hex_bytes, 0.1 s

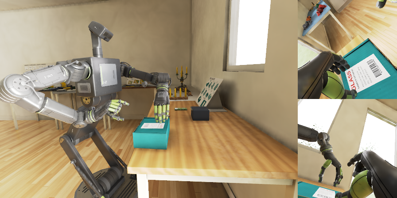R -135 199 756, 93 35 13, 37 -90 -22, 50, tips 15 3 124, 15 90 125, 6 44 74, -10 40 66, -21 39 59. L 41 244 764, 0 100 0, 18 0 98, 54, tips 13 -13 125, 21 -81 125, 3 -83 127, -13 -81 122, -27 -84 110. Base. Camera 360, -1 18 98, 100 4 0

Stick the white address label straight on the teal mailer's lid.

8058007FA8008008007CC8008008008008008008008008008008008008008008008408F178B800800800221800800800800800800800800800800800800800800800800800800
